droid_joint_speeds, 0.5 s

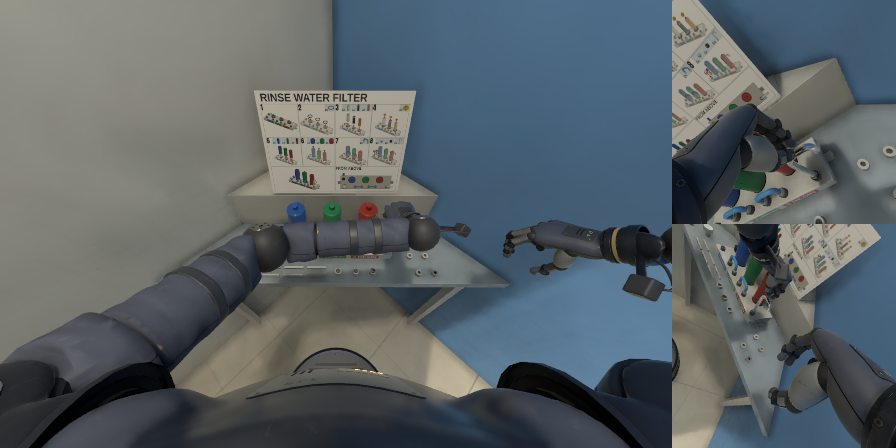R joints 59 111 -80 123 114 -36 -41, 342 -418 281, 0 0 -100, 79 61 0, 41, tips 15 19 124, 23 74 125, 6 75 125, -10 40 66, -21 39 60. L joints 55 -12 -86 77 8 -89 86, 502 -189 182, 17 0 -99, -99 1 -17, 0, tips 15 -41 125, 24 -55 126, 6 -53 126, -10 -40 66, -22 -39 60. Torso joints 887. Base. Head 0 55. Camera 122 0 737, 57 0 -82, 0 -100 0

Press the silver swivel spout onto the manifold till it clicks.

[0.00, 0.00, 0.00, 0.00, 0.00, 0.00, 0.00, 0.57, 0.000, 0.000, 0.000, 0.000, 0.000, 0.000, 0.000, 0.000, 0.000, 0.000, 0.000, 0.000, 0.000, 0.000, 0.000, -0.03, 0.00, -0.02, -0.05, -0.03, 0.05, 0.01, 1.00, 0.002, -0.025, -0.009, -0.002, 0.012, -0.004, 0.000, 0.010, -0.006, 0.000, 0.000, -0.005, 0.002, 0.001, -0.004, 0.000, 0.000, 0.000, 0.000, 0.00, 0.00]
